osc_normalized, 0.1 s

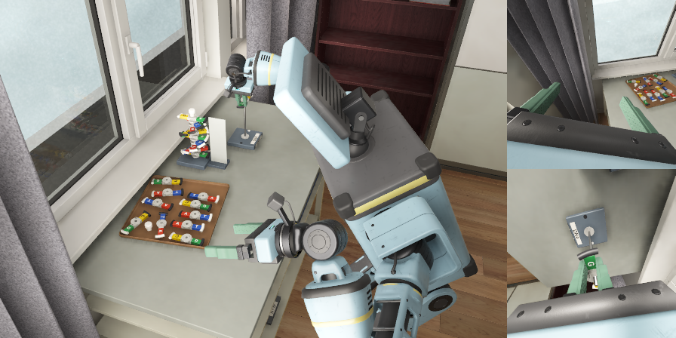R 327 -776 215, -14 -30 -94, 90 -43 1, 17. L 467 247 474, 84 -42 -33, -52 -78 -34, 110. Base. Camera 494 882 1140, -10 -79 -61, -99 13 0

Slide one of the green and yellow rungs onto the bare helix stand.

[0.001, 0.000, -0.140, 0.000, 0.000, 0.000, 0.99, 0.000, 0.000, 0.000, 0.000, 0.000, 0.000, -1.00, 0.000, 0.000, 0.000]
